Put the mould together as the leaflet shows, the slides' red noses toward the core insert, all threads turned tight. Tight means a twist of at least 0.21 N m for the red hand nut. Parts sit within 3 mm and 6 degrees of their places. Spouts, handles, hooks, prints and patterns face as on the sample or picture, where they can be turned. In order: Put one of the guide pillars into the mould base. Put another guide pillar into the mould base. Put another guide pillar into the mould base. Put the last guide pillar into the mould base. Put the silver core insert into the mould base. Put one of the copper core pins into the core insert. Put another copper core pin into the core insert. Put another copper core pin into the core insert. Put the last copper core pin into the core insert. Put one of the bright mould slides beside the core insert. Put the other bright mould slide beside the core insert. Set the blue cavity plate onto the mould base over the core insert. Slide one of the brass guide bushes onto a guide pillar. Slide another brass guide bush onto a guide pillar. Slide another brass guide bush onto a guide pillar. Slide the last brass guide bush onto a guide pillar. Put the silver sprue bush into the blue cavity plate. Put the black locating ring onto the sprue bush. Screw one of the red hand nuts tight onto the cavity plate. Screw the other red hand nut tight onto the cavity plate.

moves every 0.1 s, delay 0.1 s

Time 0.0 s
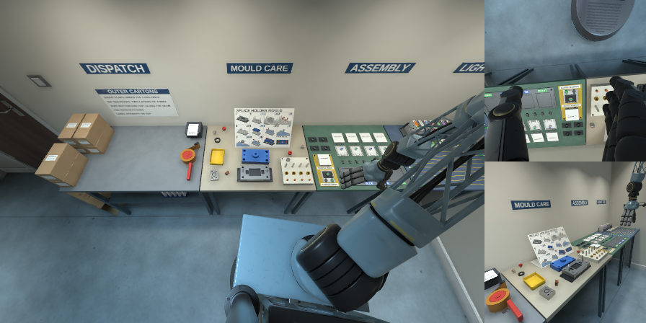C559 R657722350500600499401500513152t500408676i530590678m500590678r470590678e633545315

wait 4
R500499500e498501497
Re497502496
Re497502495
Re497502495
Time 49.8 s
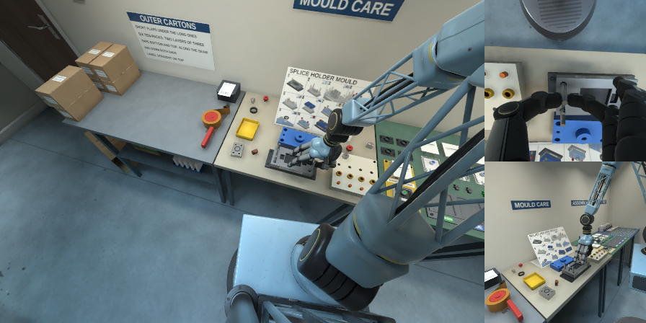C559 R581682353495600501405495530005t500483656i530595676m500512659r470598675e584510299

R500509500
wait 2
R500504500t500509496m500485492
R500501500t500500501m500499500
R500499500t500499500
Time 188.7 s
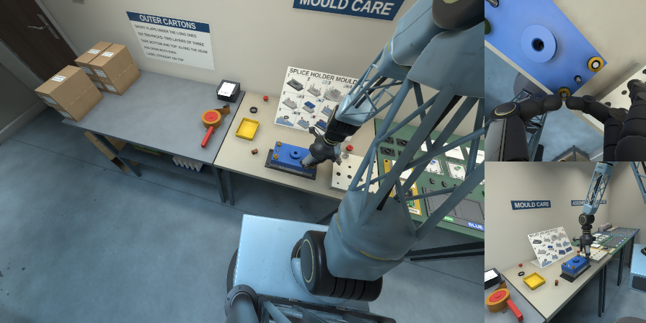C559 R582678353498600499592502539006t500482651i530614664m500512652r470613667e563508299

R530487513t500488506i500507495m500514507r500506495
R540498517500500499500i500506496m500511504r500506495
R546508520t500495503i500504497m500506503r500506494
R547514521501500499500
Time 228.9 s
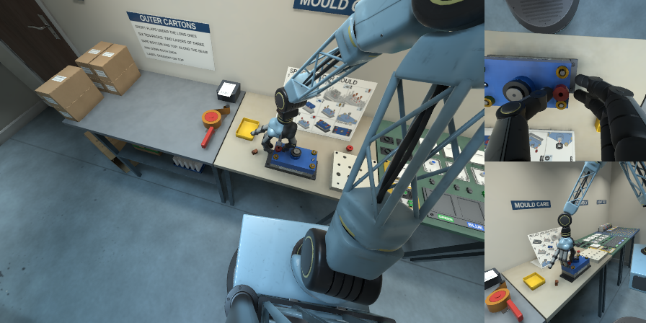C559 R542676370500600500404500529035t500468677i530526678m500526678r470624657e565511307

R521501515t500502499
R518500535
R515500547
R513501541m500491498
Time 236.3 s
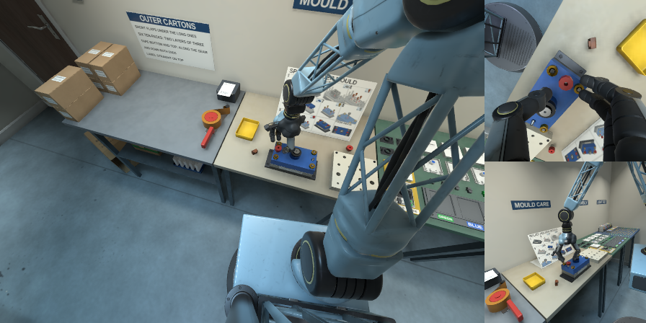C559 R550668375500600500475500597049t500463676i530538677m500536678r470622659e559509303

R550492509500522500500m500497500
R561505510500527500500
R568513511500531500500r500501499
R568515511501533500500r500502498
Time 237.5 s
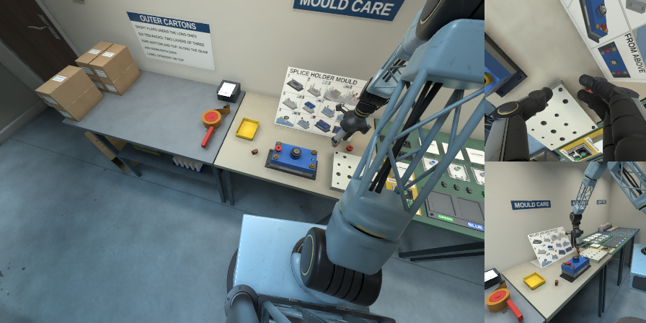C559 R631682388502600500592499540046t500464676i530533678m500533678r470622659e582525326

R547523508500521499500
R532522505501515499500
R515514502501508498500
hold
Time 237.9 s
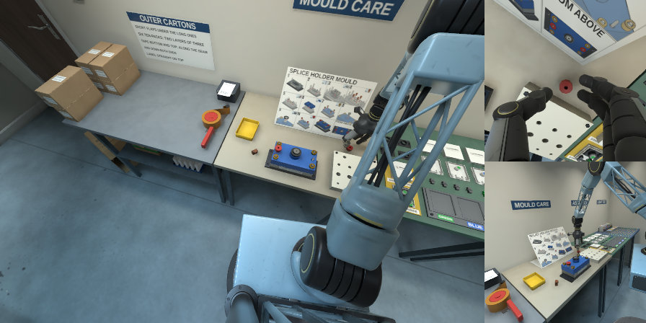C559 R643690390502600500598498522046t500464676i530533678m500533678r470622659e589534334

R499500501
hold
R500501500t500501500i500498500m500498500r500502498
R500505500t500505500i500495500m500495500
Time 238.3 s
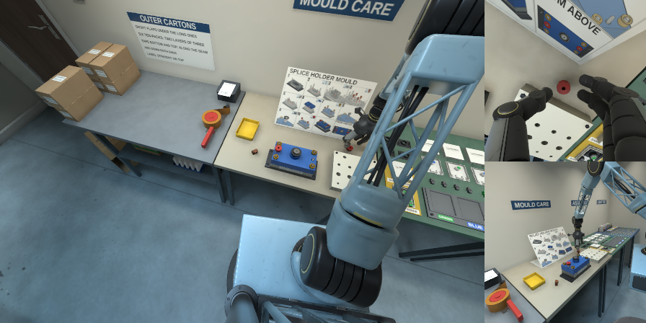C559 R643690390503600500598497522045t500464676i530533678m500532678r470622660e588534335

R499511499t500508500i500492500m500491500
R500515499501499500500t500510500i500495500m500495500r500503497
R500515499t500504500i500495500m500495500
R500511499t500504500i500495500m500496500
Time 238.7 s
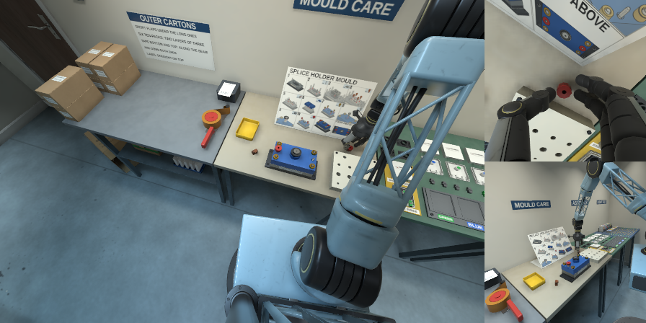C559 R643695390503600501597497523030t500472676i530526678m500526678r470621660e590536337

R499509500t500501500i500498500m500498500
Rt500505499i500496499m500495499r500501499
R500502500t500506498m500495498r500498501
Rt500508498i500495499m500493498r500497503
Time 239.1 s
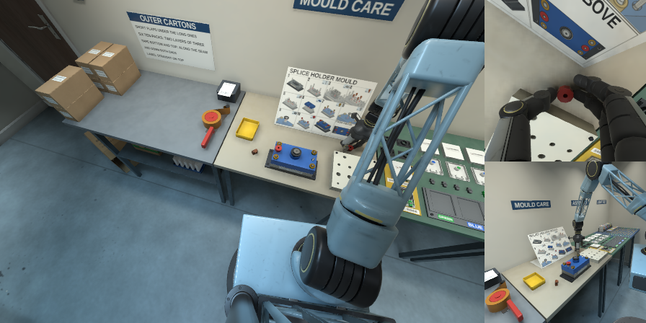C559 R643697390503600501597497523028t500474675i530522677m500525678r470619662e591537338

Rt500508498i500496499m500492498r500497502
R500497500i500496499m500491498r500498501
R500493500t500508498i500497499m500489497r500497502
R500488500t500509498i500497499m500488497r500493505
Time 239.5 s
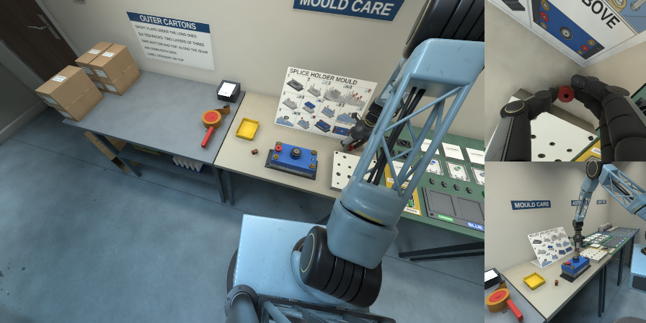C559 R643696390503600501597497523027t500476675i530518676m500526679r470614665e591537337

R499482499500501500500t500509497i500497499m500487496r500492505
R491474495500503500500t500510497i500497499m500486496r500492505
R481468491500506500500t500508498i500499500m500488497r500493504
R469469485500509500500t500507498i500501500m500489497r500492504
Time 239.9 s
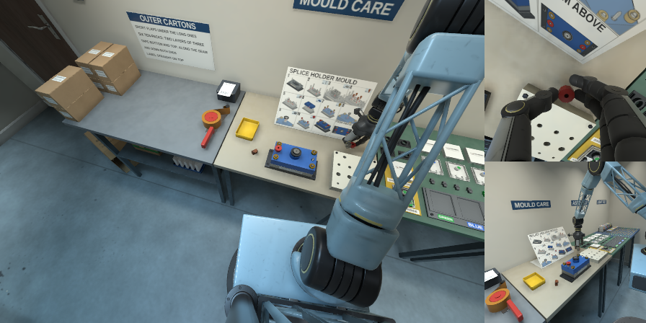C559 R638685387503600501599497517027t500476675i530515676m500526679r470605672e585530332

R461473481499510500500t500505499i500502501m500490497r500493504
R456477478499511500500t500503499i500503501m500491497r500494503
R454480478499512500500t500502499i500503501m500492498r500496502
R453482478500513501500t500502499i500503501r500500499
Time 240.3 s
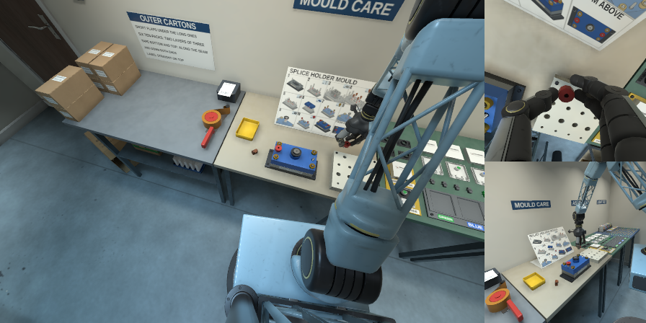C559 R622676379504600501600496502027t500475676i530518676m500526679r470598675e571519321

R453482478500513501500r500504498
R454482477499512500500t500505498i500501500m500491497
R453483477499512500500t500507498i500498499m500490497r500501500
R453485478499511501500t500508498r500496502
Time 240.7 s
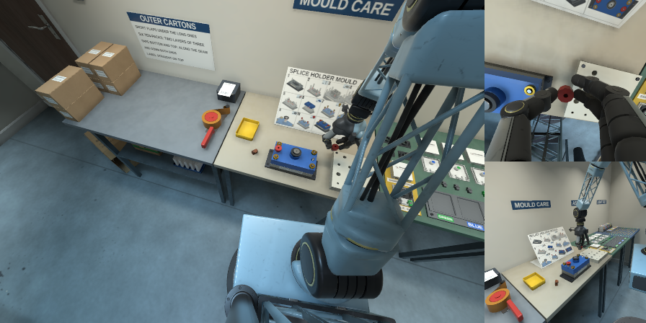C559 R600668368504600501598497482027t500475676i530518676m500525679r470601673e559511307

R455487478499510501500t500509497i500497499m500489497r500495502
R462495481499509501500r500496502
R470503486499506500500t500508498r500497501
R484505493500503500500t500507498m500490497r500498501
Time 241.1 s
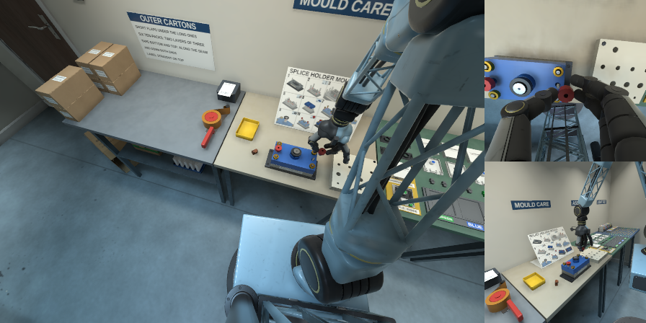C559 R587667362503600500596497472027t500475675i530516676m500525679r470597675e553507297

Rt500506498i500501500
R500500500
R501500501499500501500t500505499i500502501m500491498r500499500
hold
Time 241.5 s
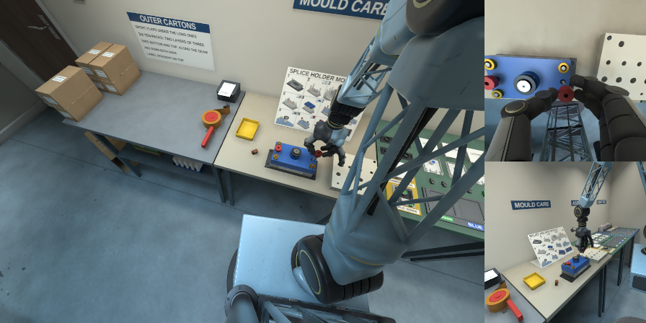C559 R585667361503600500596497471027t500475676i530517676m500526679r470595676e553507297

R500500500m500490497
Rm500491497
Rt500504499m500492498r500502500
Rt500503499i500502501m500493498r500505498
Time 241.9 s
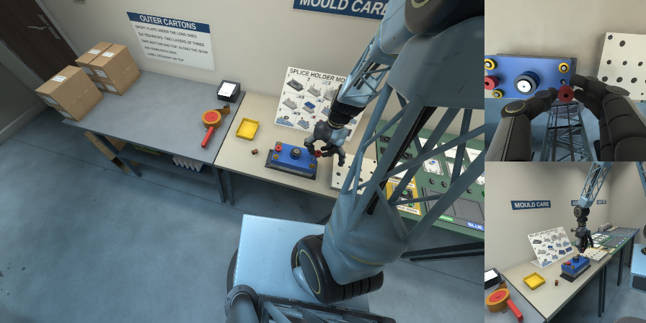C559 R585667361503600499596497471027t500475676i530518677m500525679r470596676e553507297

R499500500r500507497
Rt500502499m500494498r500509495
Ri500502500r500510495
Rr500509495
Rt500505499i500500499m500493498
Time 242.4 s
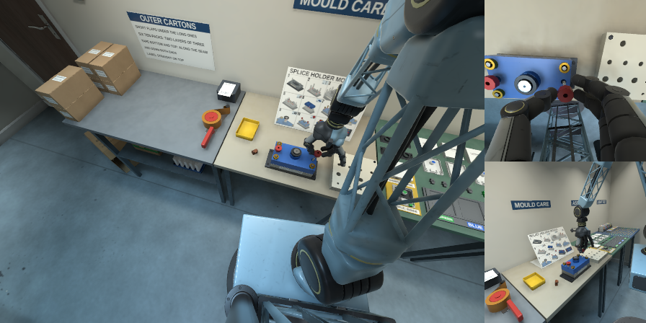C559 R585668361503600499596497471028t500474676i530520678m500525679r470606671e553507297

R500503500t500508498i500497499m500491498r500498501
R499510502t500510497i500495499m500490497r500495503
R499514502m500489497r500493504
R500512502t500508498i500498500m500490497r500493504
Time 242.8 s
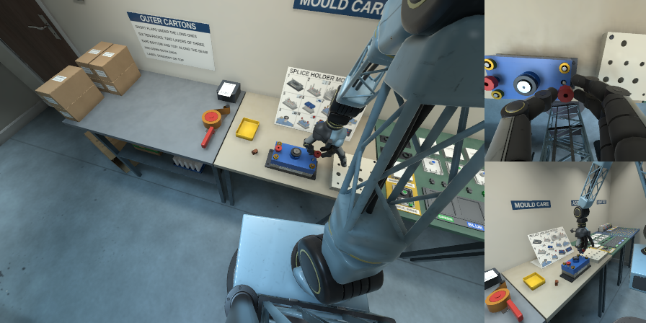C559 R584670362503600499596497471027t500475676i530517676m500525679r470606671e552508301

R500509500t500505498i500501500m500491497r500494503
R500509499t500504499i500503501m500492498r500495502
R500508500t500502499i500503501m500493498r500499500
Ri500503501r500505497
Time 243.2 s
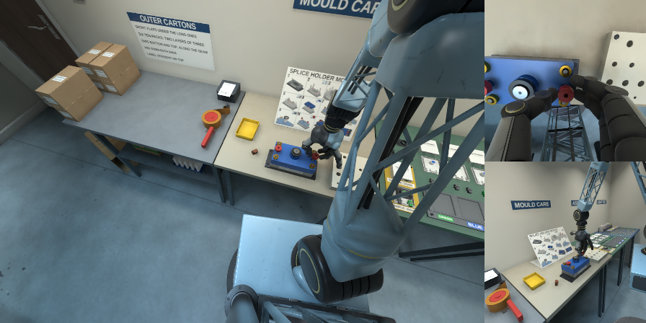C559 R584674362503600499596497471027t500475676i530518677m500525679r470598675e552510305

Rm500494498r500508496
Rt500505499i500501500m500493498r500508496
Rt500507498i500499499m500492497r500502499
R501500500t500504499i500499500m500496499r500498501
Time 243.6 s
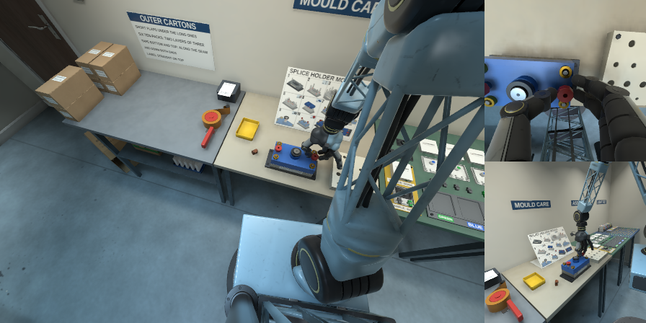C559 R584675362503600499596497471028t500474676i530520677m500525679r470606671e552510305

R502500499501501502500t500499500i500500501m500500501
R500501506501501503500i500501500m500501500
R498502519t500499500i500502500m500501500
R493502513t500499500i500502500m500501500
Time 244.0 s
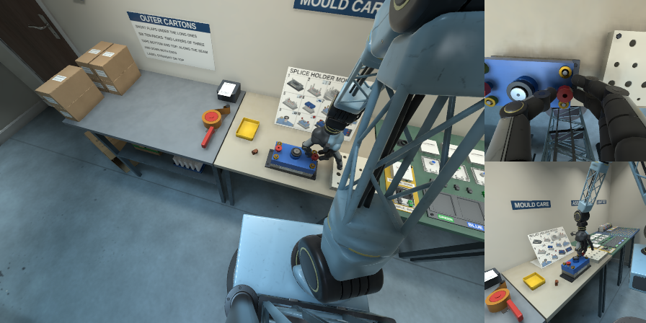C559 R584675364500600500595500470030t500472676i530520677m500526679r470604672e553511307

R489501486t500498500i500503500m500501499
R487499461
R484500451t500499500
R495500469
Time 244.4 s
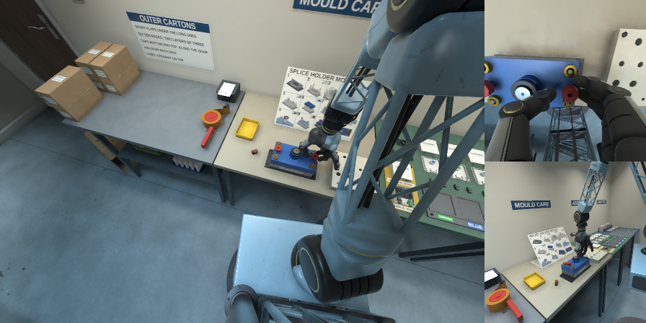C559 R580675358500600501595500470035t500471676i530529679m500530679r470604672e553508300

R514501495i500490498
R527500524i500492498
R526501544i500496499r500501500
R510500542i500502500m500499500r500510494
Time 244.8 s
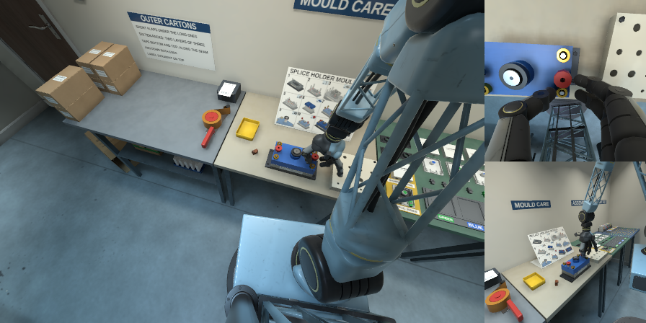C559 R586676358500600500595500470037t500468677i530522677m500528678r470604672e555510305

R494500529t500507498i500504501
R482500501r500510493
R479499475i500503501r500509493
R484499460t500501500r500509493
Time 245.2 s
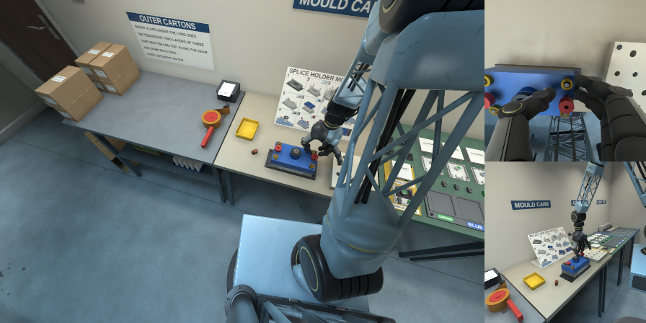C559 R583676364500600500595500470039t500471676i530525678m500533679r470615664e553511306

R485500453m500493498
R496500469m500493499r500504497
R514501495i500493498m500498500
R528501525i500496499
